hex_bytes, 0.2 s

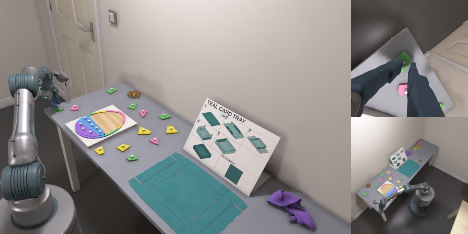R -682 974 1484, 6 95 31, 15 -31 94, 17. Base. Camera 1768, 3 57 82, 100 -5 0

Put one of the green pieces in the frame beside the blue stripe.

8017E9852800800800CE5800800800
